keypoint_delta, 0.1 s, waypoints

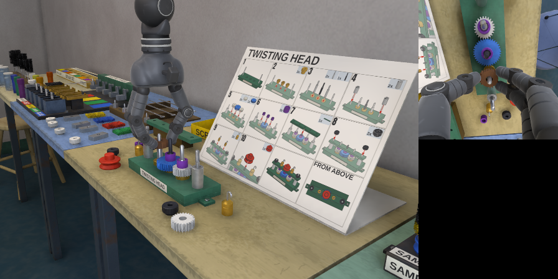R -103 248 776, 1 100 -1, -89 0 -45, 26, tips 0 -25 176, 15 23 177, -15 24 178. Base. Camera 334, 0 31 95, 100 0 0

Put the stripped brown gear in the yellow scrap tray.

R500479500488501494513501507t500506498i500495499m500495498 B500500500
